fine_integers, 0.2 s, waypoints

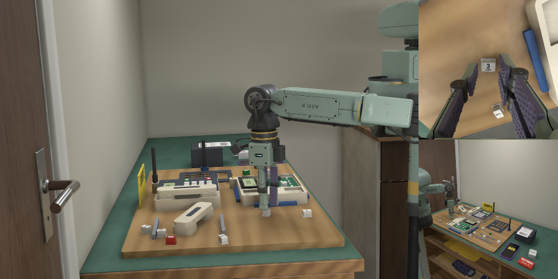R 597 173 53, 0 0 -100, -43 -90 0, 28. Base. Camera 745 1412 436, -1 -98 -18, -100 2 -5
59683,17296,5280,30591,-6999,-37,2843,0,0,0

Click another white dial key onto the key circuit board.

59699,17279,4336,30663,-6857,11,2844,2,-6,1
